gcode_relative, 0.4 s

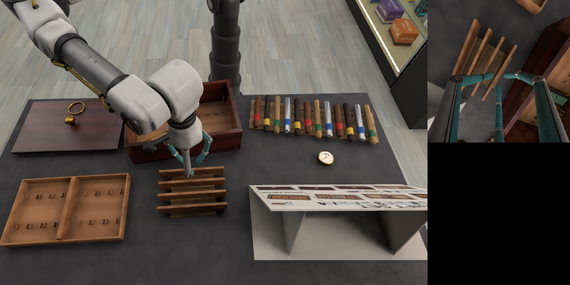R 470 -434 923, 0 0 -100, -87 49 0, 29, tips 0 -21 199, 18 10 199, -18 10 199. Base. Camera 775 -543 1541, -45 27 -85, 54 84 -2

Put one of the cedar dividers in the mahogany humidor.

G91 G1 X-0.1 Y-0.1 Z-10.7 A0.0 B0.0 C0.0 S29.4
